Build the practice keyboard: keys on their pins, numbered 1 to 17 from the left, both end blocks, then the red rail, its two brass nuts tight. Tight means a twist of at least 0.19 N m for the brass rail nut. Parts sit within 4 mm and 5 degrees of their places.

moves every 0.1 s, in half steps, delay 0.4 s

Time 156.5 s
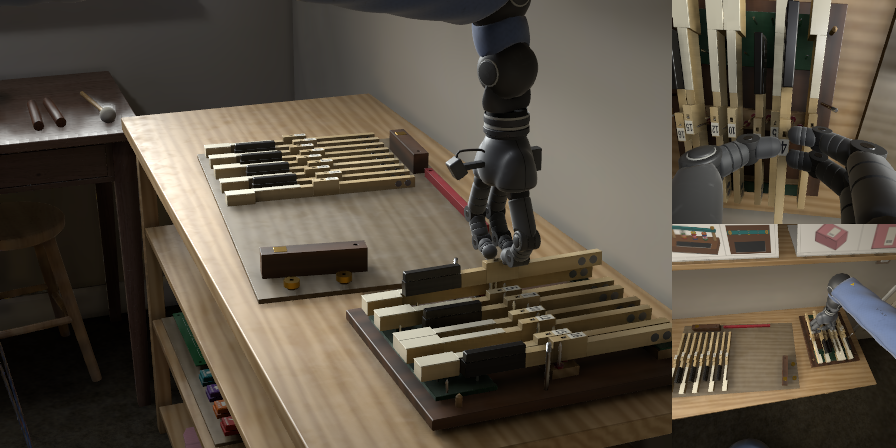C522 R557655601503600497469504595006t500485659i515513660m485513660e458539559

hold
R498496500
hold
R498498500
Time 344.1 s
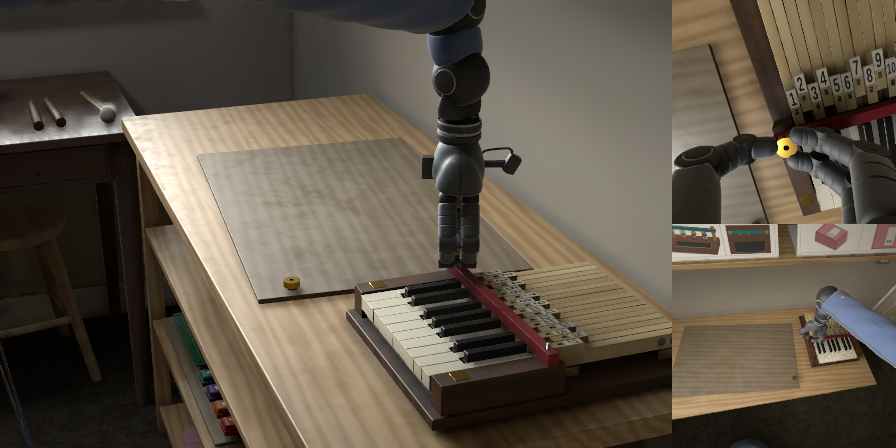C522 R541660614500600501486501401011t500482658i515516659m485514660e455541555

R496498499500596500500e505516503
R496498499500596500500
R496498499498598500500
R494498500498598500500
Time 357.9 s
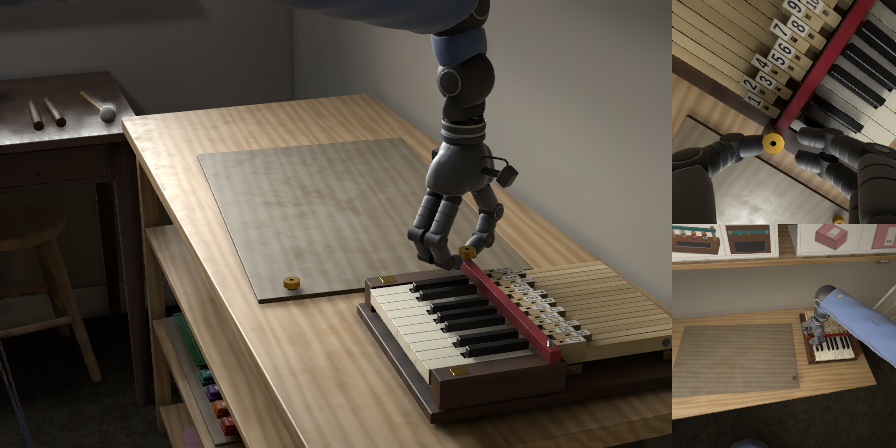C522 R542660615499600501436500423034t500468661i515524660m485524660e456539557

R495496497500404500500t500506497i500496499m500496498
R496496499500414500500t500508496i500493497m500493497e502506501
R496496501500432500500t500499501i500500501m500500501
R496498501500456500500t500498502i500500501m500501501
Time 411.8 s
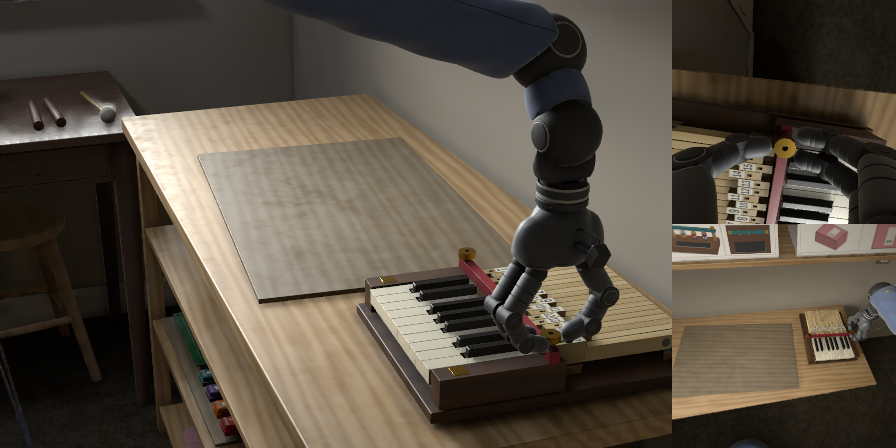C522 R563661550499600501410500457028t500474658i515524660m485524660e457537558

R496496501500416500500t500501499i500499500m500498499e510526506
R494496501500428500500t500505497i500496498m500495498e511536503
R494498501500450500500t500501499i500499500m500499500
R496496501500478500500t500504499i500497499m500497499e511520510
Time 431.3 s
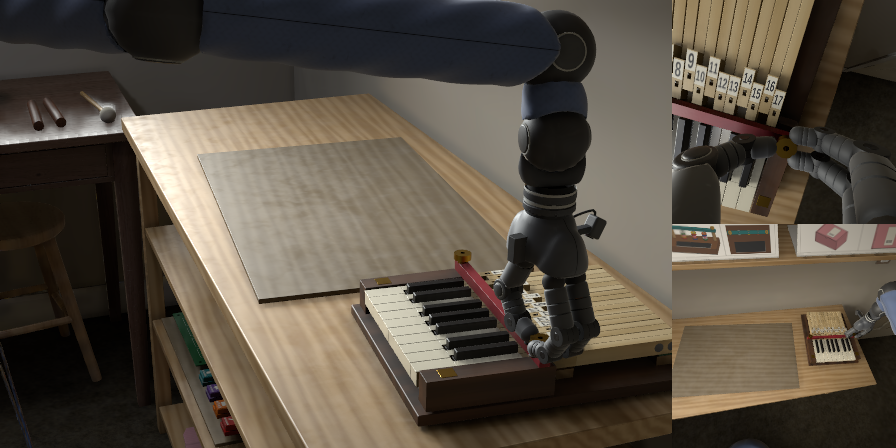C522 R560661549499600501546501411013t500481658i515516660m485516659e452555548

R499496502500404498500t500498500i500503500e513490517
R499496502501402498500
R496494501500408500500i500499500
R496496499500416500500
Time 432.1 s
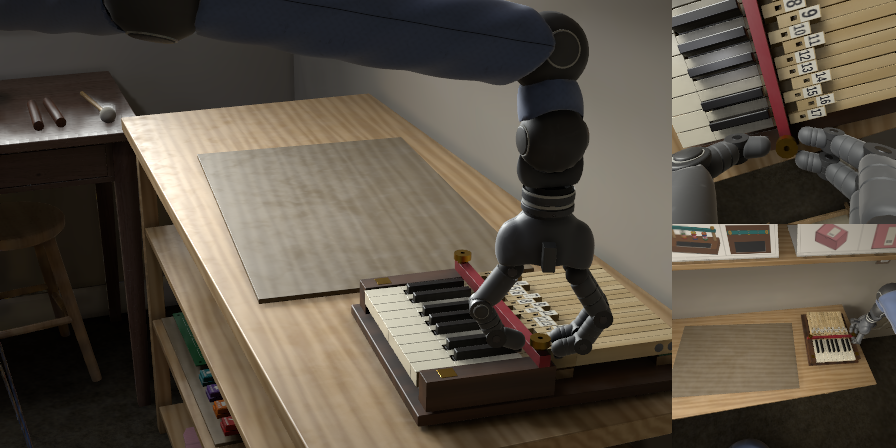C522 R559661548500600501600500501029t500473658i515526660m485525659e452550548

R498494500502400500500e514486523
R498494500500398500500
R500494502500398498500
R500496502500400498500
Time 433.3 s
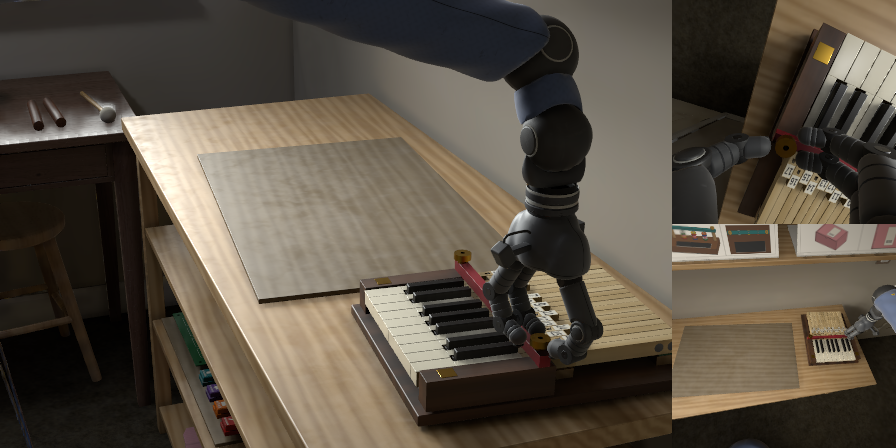C522 R560661548499600501438498579029t500473658i515525660m485525659e454537554

R497496503500410498500
R497496503500408498500
R494496501500408500500
R495496503500408500500
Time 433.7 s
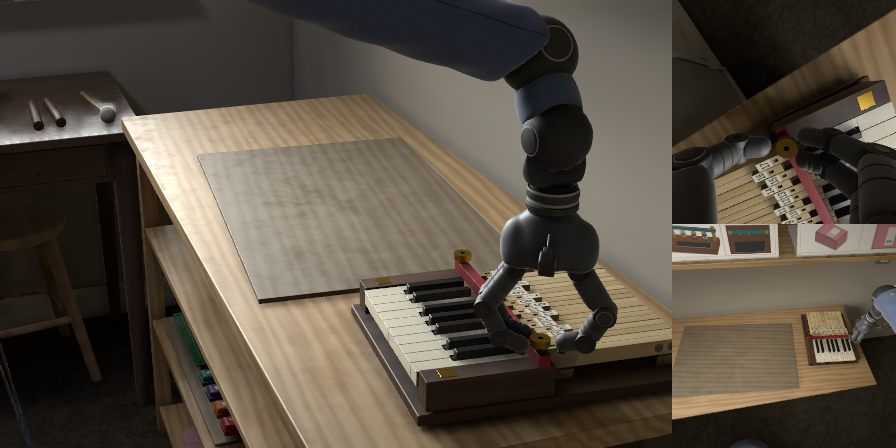C522 R560661548499600501401499511029t500473658i515525660m485525659e454537555

R497496503500408500500
R496494501500408500500t500504500i500496500m500497500
R494496501500408500500t500502500i500499500m500499500
R494496501500410500500i500499500
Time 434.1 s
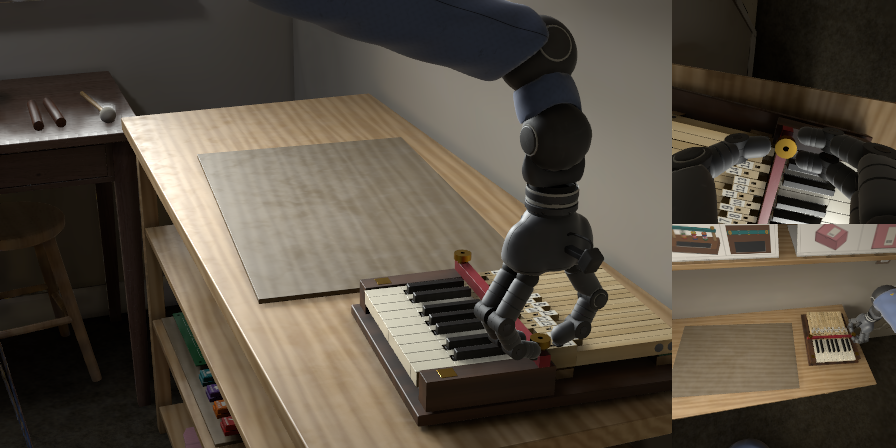C522 R560661548500600501413500451029t500473658i515525660m485525659e454537554

R494496501500420500500t500501499i500498499m500499500e507526502
R494496501502432500500t500505498i500495498m500496499e505536497
R496498499502458500500t500499500i500499500m500500501
Rt500503499i500497499m500497499
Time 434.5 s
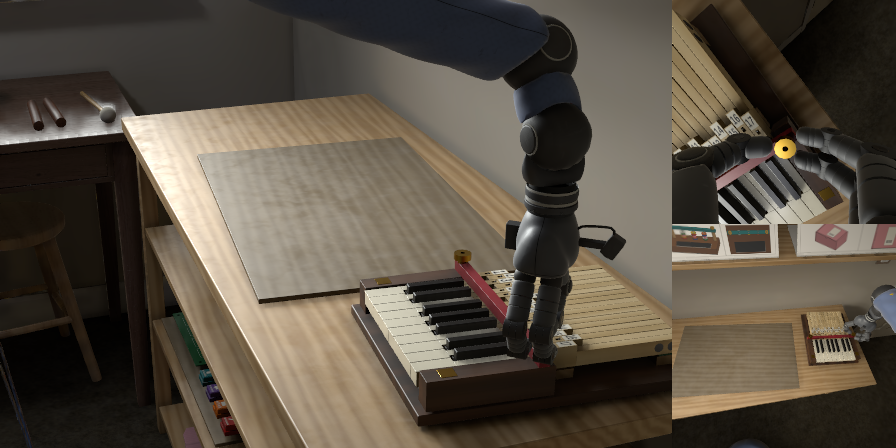C522 R560661549499600501475501403025t500476658i515523660m485523659e454537554

R497494503t500506497i500495498m500495498
Rt500507497
Rt500498502i500502502m500500502
R496496501t500499502i500502502m500502502e511520510
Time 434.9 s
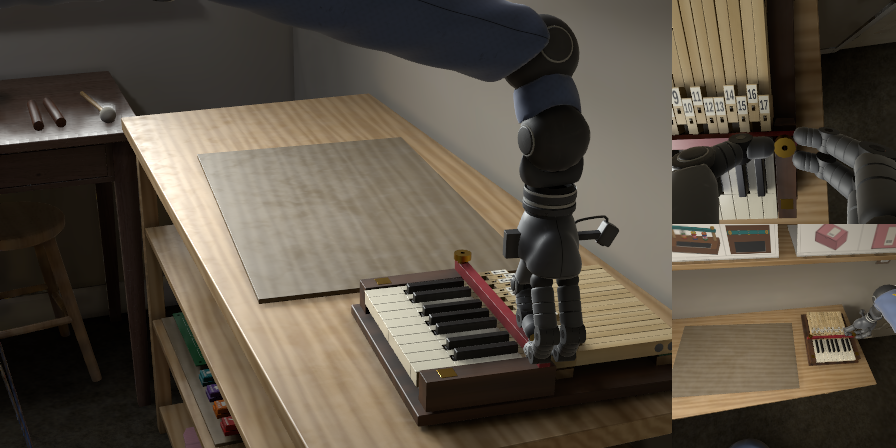C522 R559661548500600501515502401021t500477657i515520659m485521659e453540552

R495496503t500503499i500498500m500499500e510522508
Rt500508496i500494497m500494497e510522508
Rt500510495i500492496m500493496
R496494501500502500500t500506497i500494497m500496498e511520510
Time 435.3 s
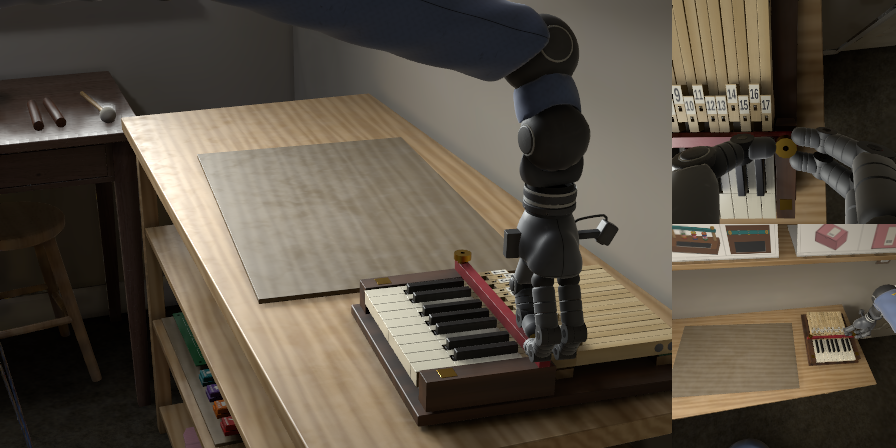C522 R559661549500600501516501401017t500479657i515518658m485518658e453539552

R496494501500504500500t500507497i500493498m500496499
R496494501500522500500
R496494501500546500500t500506498i500494498m500497500
R498496500500572500500
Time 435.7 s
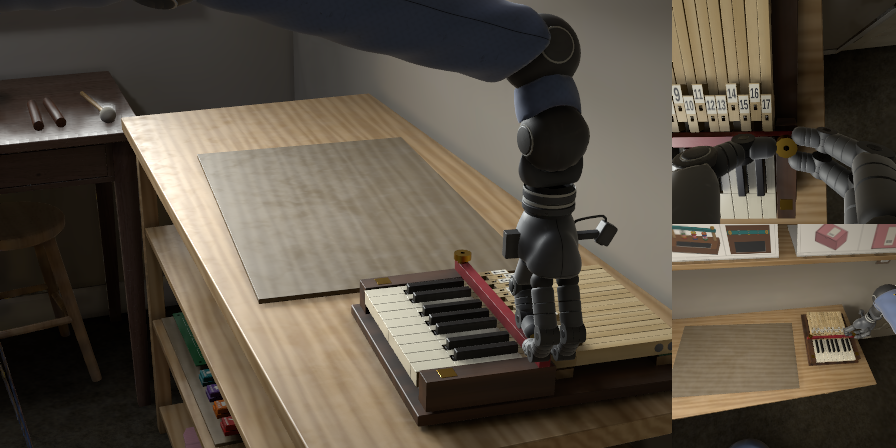C522 R559661549499600501516501401014t500481657i515518659m485516658e453542551

R498496500500592500500t500507497i500493497m500497499
R498498500498600500500t500508496i500492496m500496498
R496496501498602500500t500509495i500491496m500495498
R496496501500594500500t500510495i500490496m500494498e511518512
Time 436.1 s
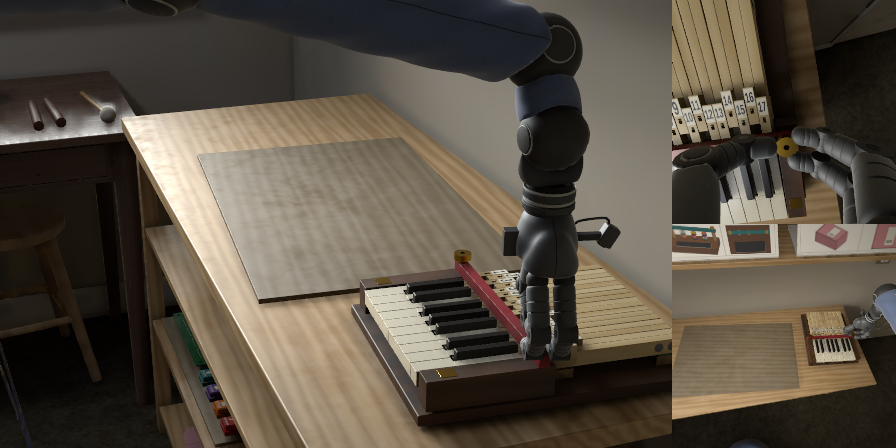C522 R559661549500600501498501400013t500481658i515518660m485515658e452544550

R496496499500586500500m500495498
R494496500500584500500
R494498500500590500500
R494498500500594500500
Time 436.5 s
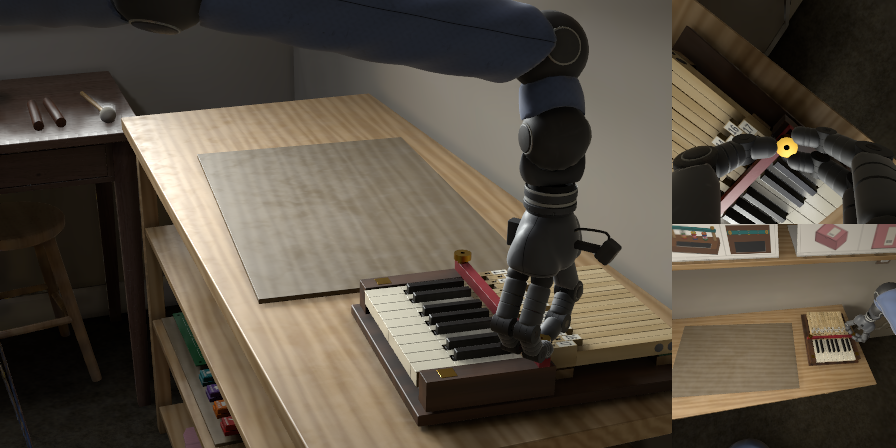C522 R560661549500600501431500428012t500481658i515518659m485514658e453549549

R492498500500596500500
R492496500500598500500e512516513
R492498500500598502500
R492498500498596500500
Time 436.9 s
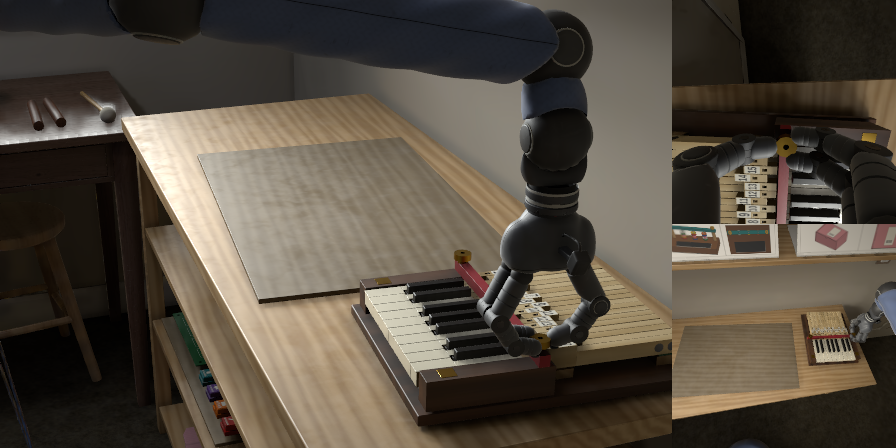C522 R560661549500600501401500487012t500481658i515517660m485513658e453551549

R490498501498596500500
R490498501500596500500
R492498502500596500500
R492496502500596500500
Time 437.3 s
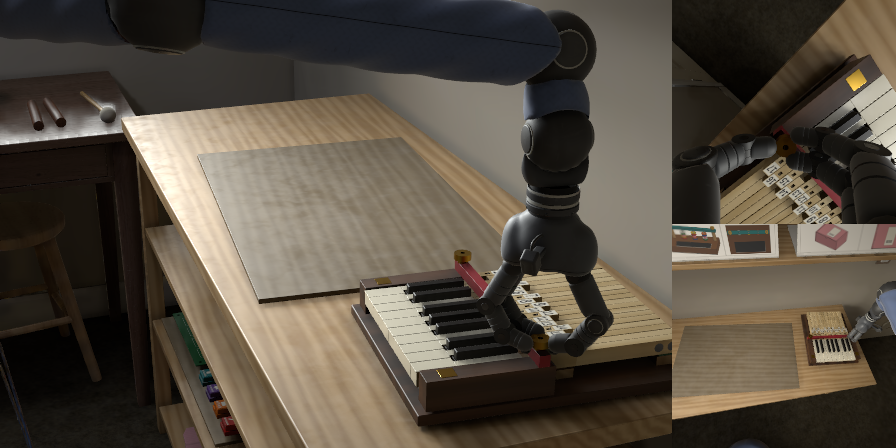C522 R561661548500600501419499558012t500481658i515516660m485513658e453554549

R493498504498596500500e508514508
R493498504498596500500
R493498504500596500500
R493498504500592500500
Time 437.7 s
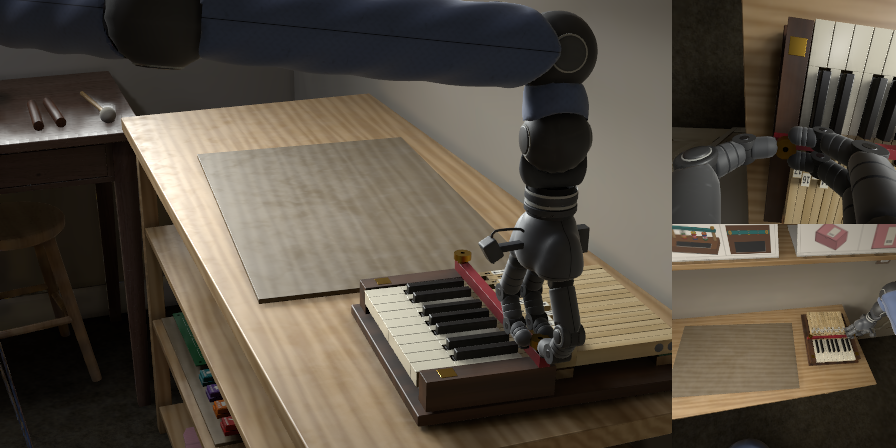C522 R560661548500600501489499599011t500481658i515514659m485515659e452559547

R493496504500592502500e512506515
R493496504500594502500e512498513
R493496504498592500500e509506510
R493496504498592500500e509508510
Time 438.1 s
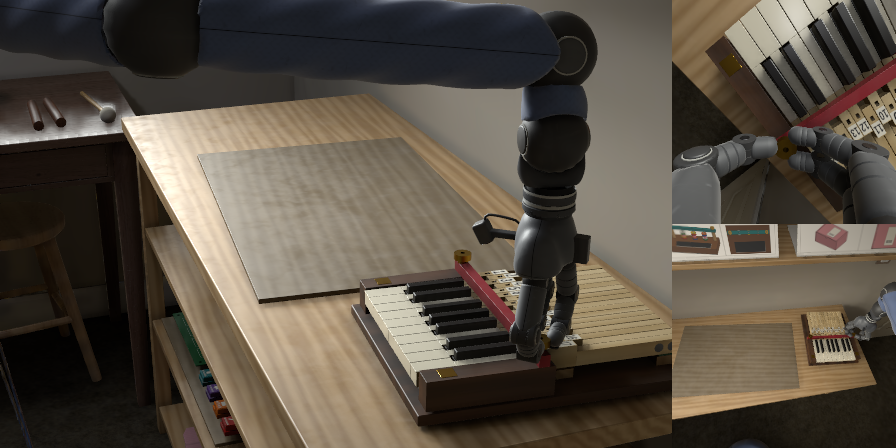C522 R560661548500600501551499586011t500482658i515514659m485516659e451560546

R495498503500592500500e509506512
R495496503500592500500
R495496503498592500500e511508512
R495498503498592500500
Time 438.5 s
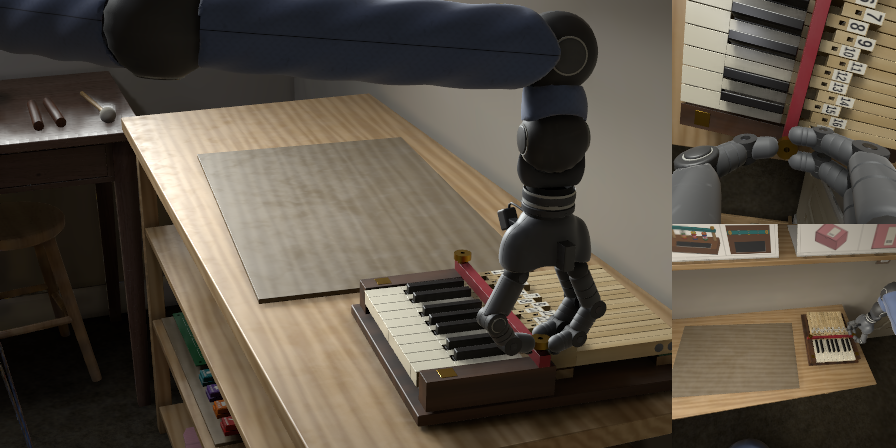C522 R559661548500600501597500523011t500483658i515515659m485517659e451560547

R495496503500592500500e509506512
R494496501500582500500e510492514
R494496501500570500500e510482514
R494494501500544500500
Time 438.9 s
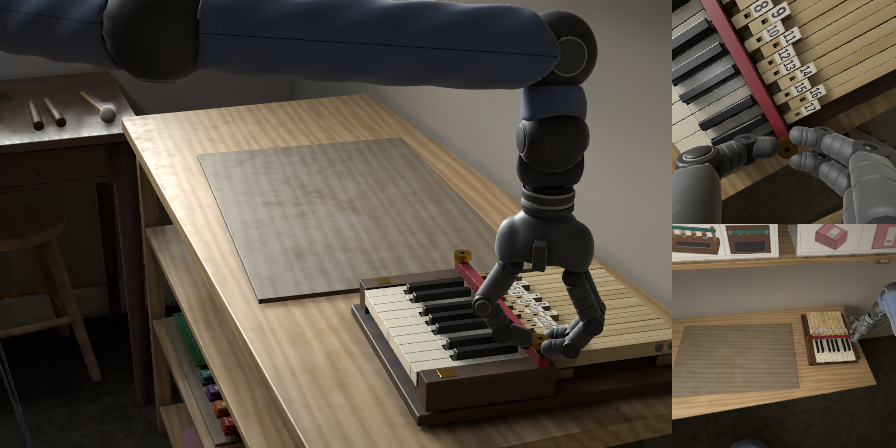C522 R559661549500600501592501462011t500483658i515515659m485517659e451560547

R494496501500518500500
R492496500
hold
hold
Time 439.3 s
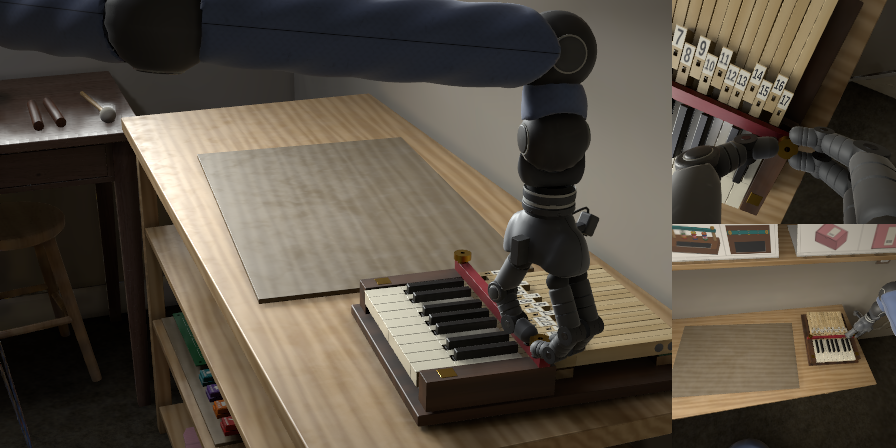C522 R560661549500600501549501413011t500483658i515515659m485516659e452557547

R494496500500498500500t500505497i500495498m500495498e509496512
R494496500500496500500t500501500i500499500m500499500e510490514
Rt500499500i500501500m500501500e509496512
R494496500500492500500t500498500i500502500m500502500
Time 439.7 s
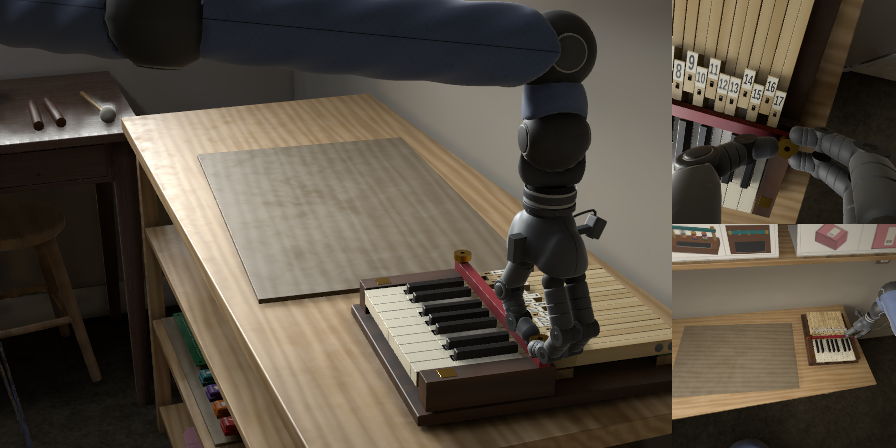C522 R560661549499600501545501411011t500483658i515515659m485516659e452557547

R493496498500472498500t500497499i500503499m500503499
R494496500500446498500t500495499i500505499m500506500e506496509
R496496499502424500500t500493500i500507500m500506501
R499494502502410500500i500507501e513488519
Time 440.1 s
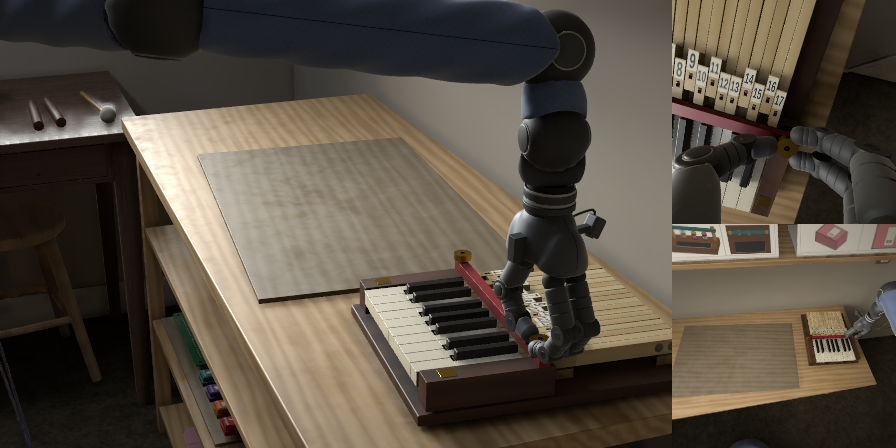C522 R560661549499600501546501411013t500482658i515517660m485517659e452555548

R499496502500404498500t500497501i500503501
R496494501500402498500
R496496499500408500500i500499500m500501500
R498496499500416500500t500501500
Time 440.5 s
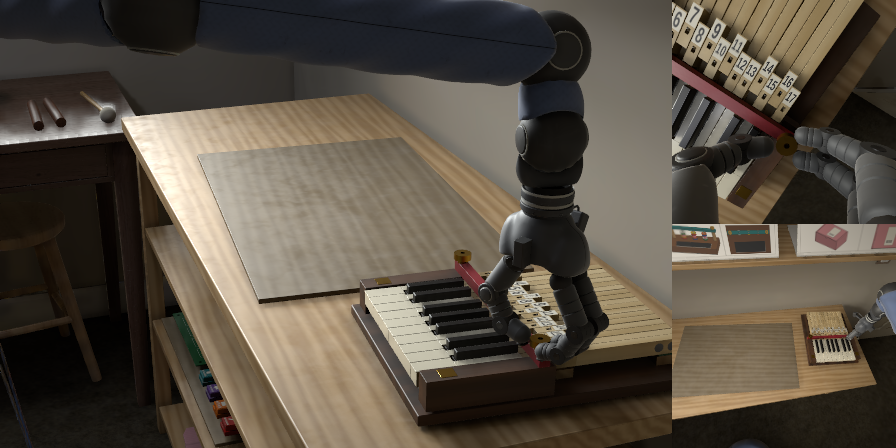C522 R559661548499600501581501441026t500475658i515524659m485523660e452552548

R498496500500416500500
R496496501500412500500
R498494500502406500500
R498494500502404500500e514488521
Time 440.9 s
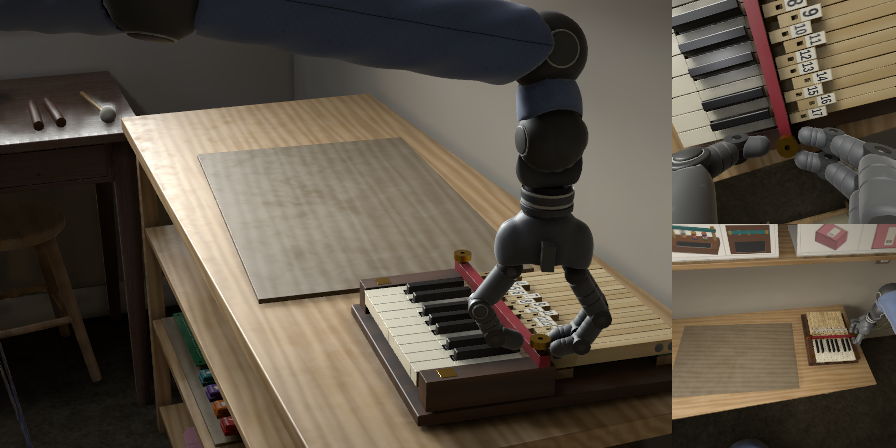C522 R559661548500600501600500510030t500473659i515525660m485524660e452549548

R498496500500404498500
R498494500500400498500
R498494500500398500500e515488525
R500494502500400500500
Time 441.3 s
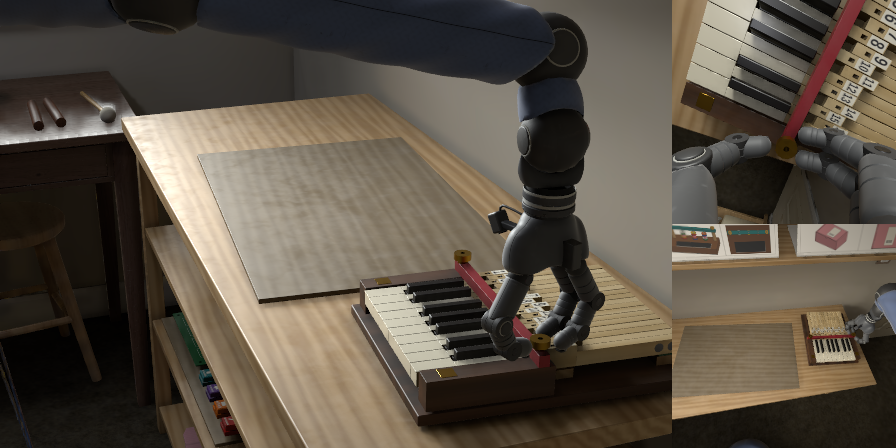C522 R559661548499600501576500565029t500474659i515526661m485525660e452547549

R500494502500400498500
R499496502500404498500
R497496503500406500500
R497496503500408500500
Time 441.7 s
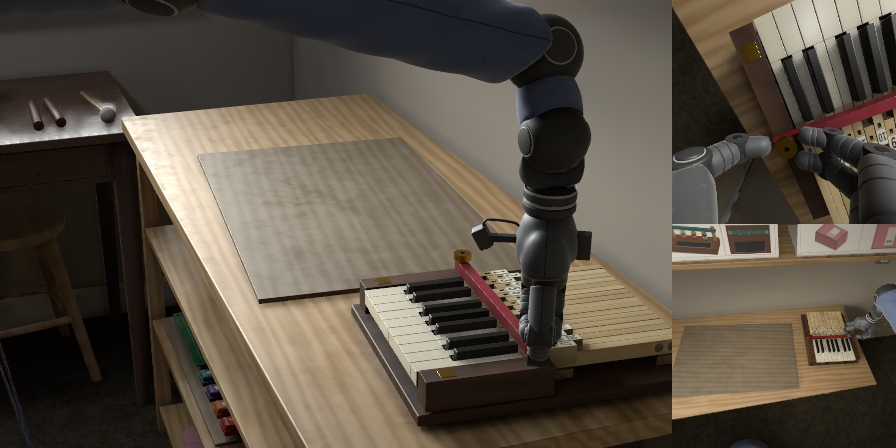C522 R559661548499600501510499599029t500474659i515525660m485525660e453542551

R499494502500408498500
R497496503500410498500
R496496501500408500500
R496496501500408500500
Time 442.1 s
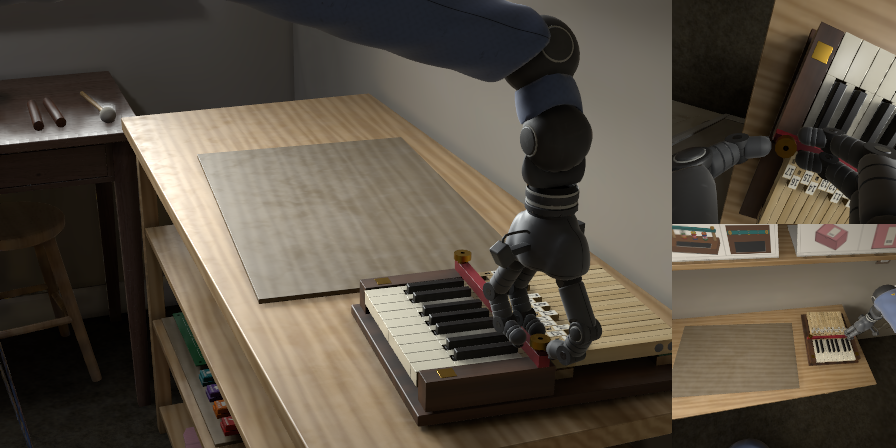C522 R560661548499600501440499580029t500474659i515525660m485525660e454538554

R497496503500408500500
R497496503500408500500
R497496503500410500500
R495496503502410500500
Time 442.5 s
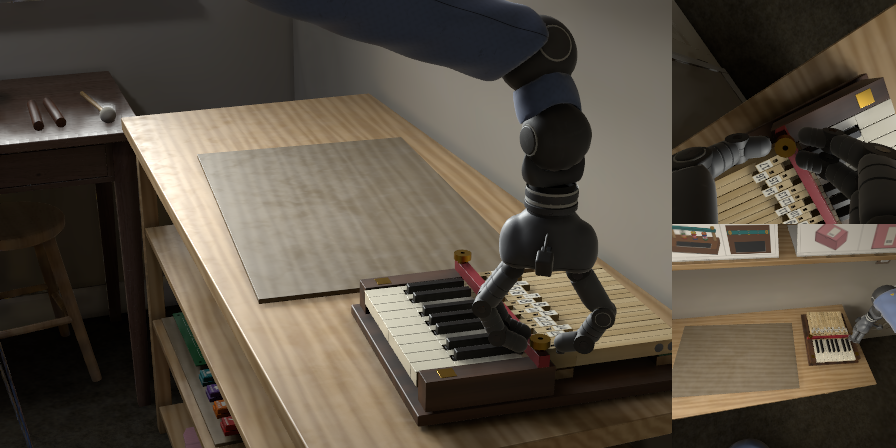C522 R560661548499600501402499521029t500474659i515525660m485525660e454537554

R495496503502408500500
R494496501500408498500t500503500i500497500m500497500
R496496501500408498500t500502499i500498499m500498499
R496494501500408500500t500502500i500498500m500498500
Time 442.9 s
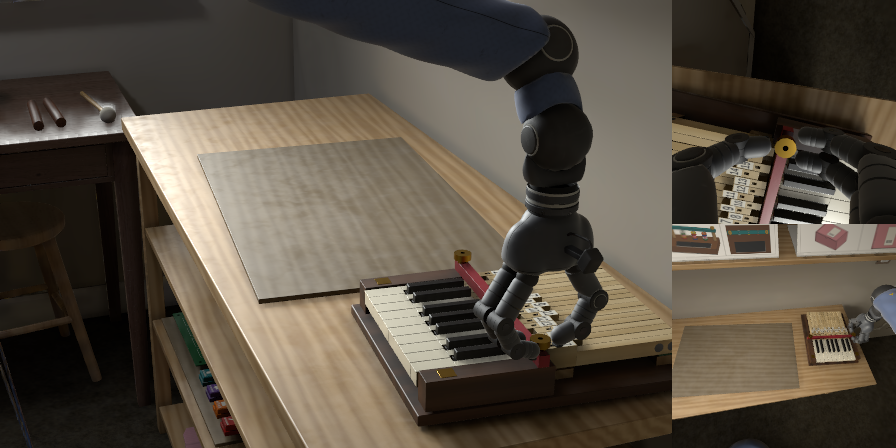C522 R560661548499600501412500452029t500474659i515525660m485525660e454537555

R495496503500418500500t500502499i500498499m500498499e510522506
R494496501500430500500t500499501i500500501m500500501e506532499
R494498500500456500500t500501500i500499500m500499500
R496496501500484500500t500500501m500500501e511520510
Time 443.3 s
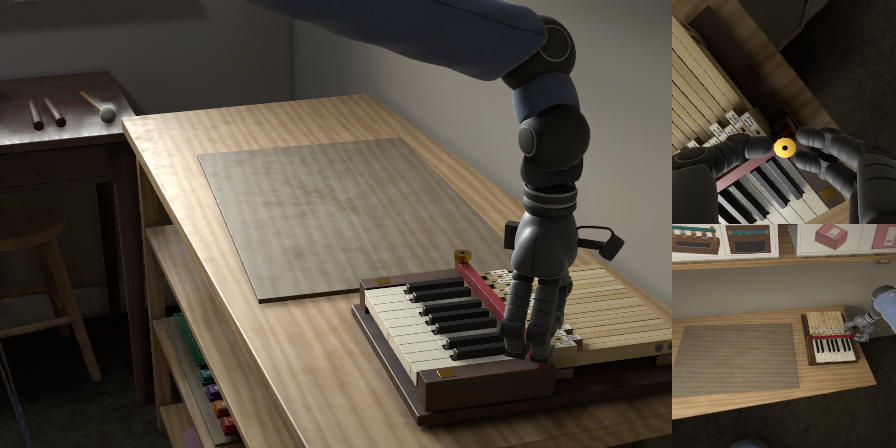C522 R560661549500600501464501407025t500475658i515523660m485523660e453537554

Rt500502499i500498499m500498499
R497496503500500500500t500501500i500499500m500499500
Rt500502499i500499499m500498499
Rt500504501i500496501m500496501
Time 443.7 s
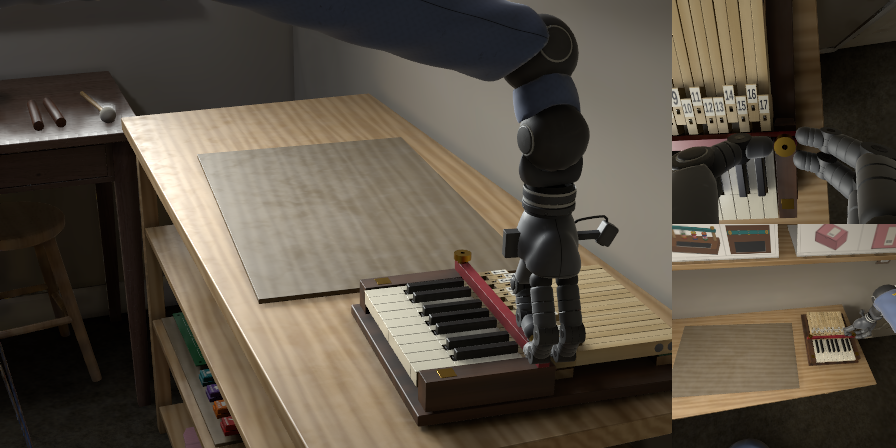C522 R559661548499600501515501401024t500476658i515523660m485522660e453539552

R497496503e511518510
Rt500499501i500496501m500496501e510522508
Rt500500499i500499499m500499499
R497496503500502500500t500505496i500496497m500496497e508518508
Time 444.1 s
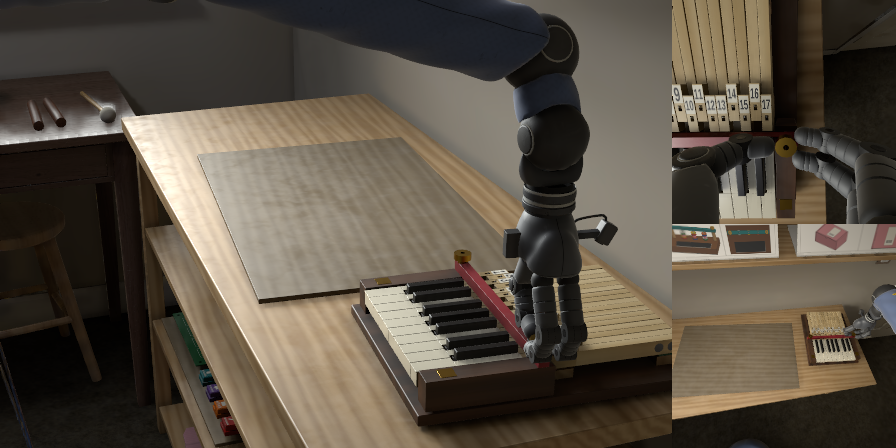C522 R559661549499600501516501401019t500479658i515520659m485520660e453540552

Rt500511494i500492496m500493496e508520508
R496496501500520500500t500512494i500490495m500490495
R496494501500544500500t500510495
R496494501500568500500t500507497i500494498m500493498
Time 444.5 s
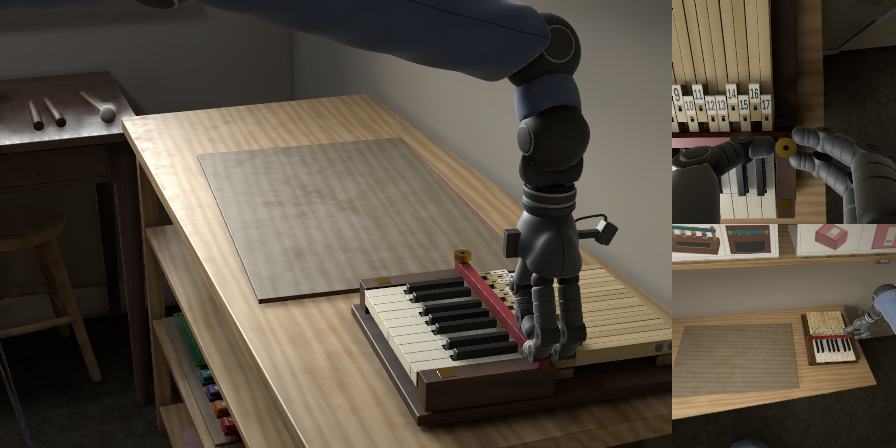C522 R559661549500600501516501401016t500480658i515518660m485518660e453542551

R496494501500586500500t500508496i500493497m500493497
R496496501500594500500t500509495i500492496m500492496
R496496501500596500500t500511494i500491495m500491495
R496496501500592500500e514522513
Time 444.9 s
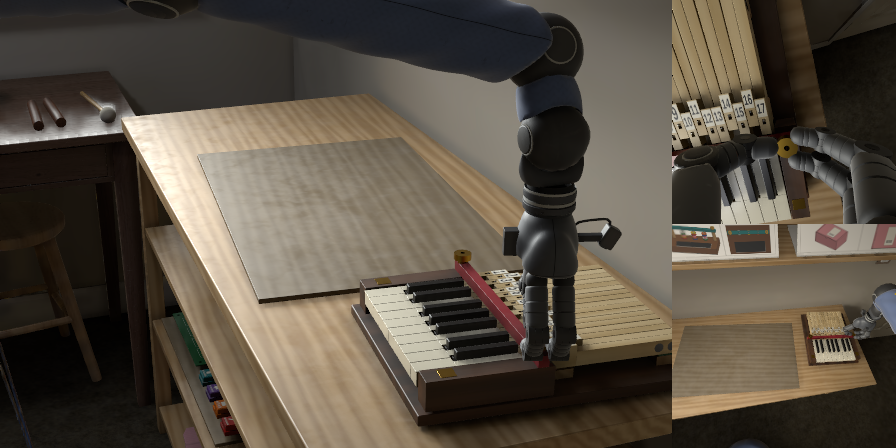C522 R560661549500600501493501400012t500482657i515517659m485516659e453544551

R496494501500584500500
R494494501498584500500i500491496m500492496e512516513
R494496501498590500500
R494496501500596500500
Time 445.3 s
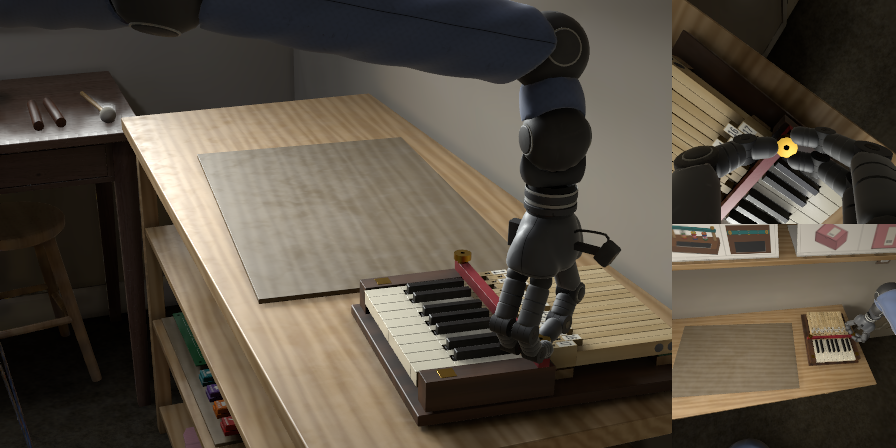C522 R560661549500600501429501430011t500482657i515516659m485515659e452548549

R492496500500596500500
R492496500500598500500
R492496500498598500500
R492496502498596500500e512518513
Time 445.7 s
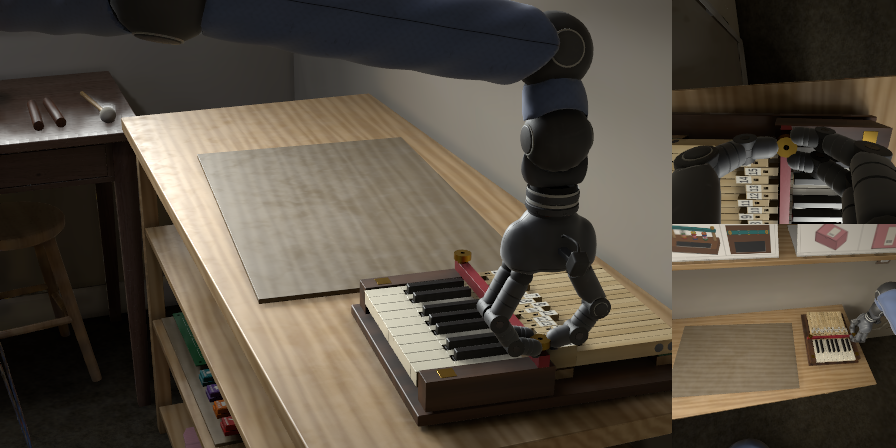C522 R560661549500600501401500490011t500482658i515516659m485515659e453551549

R490496502500598500500e509516510
R490496502500598500500e509520510
R490496502500596500500e509520512
R491496504500596500500
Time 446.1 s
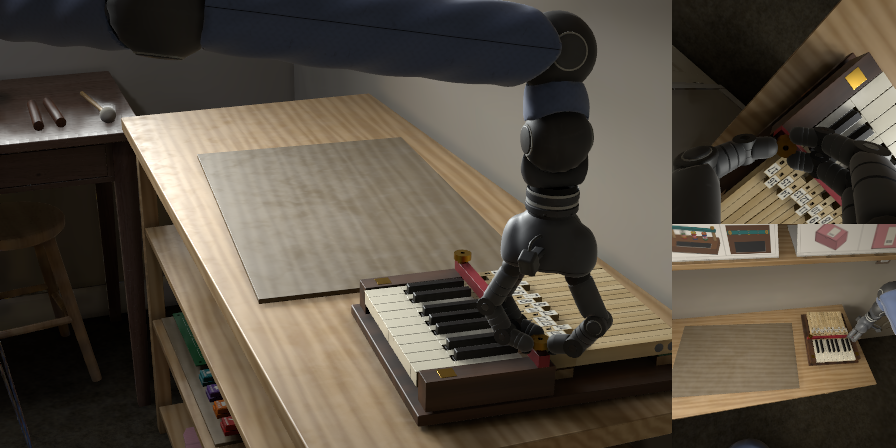C522 R560661548500600501426499567011t500482658i515515659m485514659e452555548

R491496504498596500500
R491496504498596500500
R491496504500596500500
R491496504500594500500e508516508
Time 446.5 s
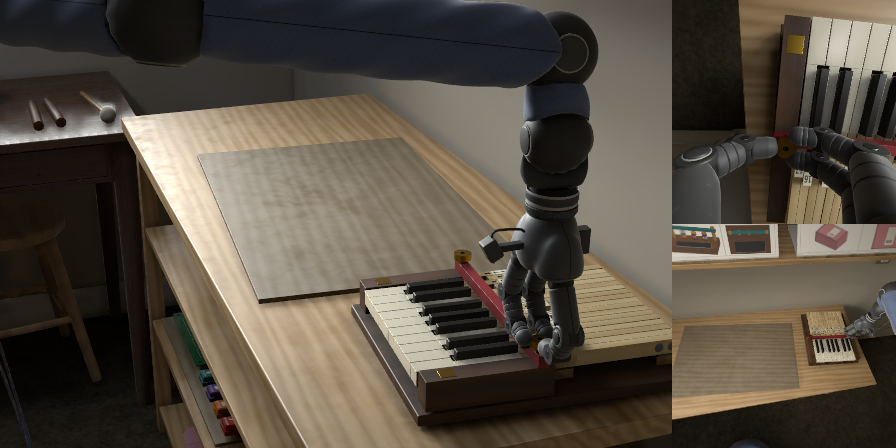C522 R560661548500600501483499598011t500482658i515515659m485514659e452557548

R491496506500592500500e507506511
R491498506498592500500e509502512
R493496506498590500500e511508510
R493496506498590500500e509508510
